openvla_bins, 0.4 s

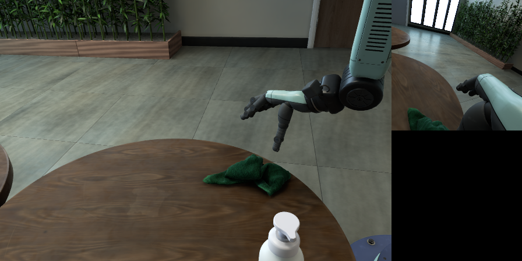R 152 -2 743, -43 76 49, -52 -65 55, 96, tips 15 -12 123, 21 102 125, 4 106 125, -13 107 122, -28 104 102. Camera 979, -5 -85 -52

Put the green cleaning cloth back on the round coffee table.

done
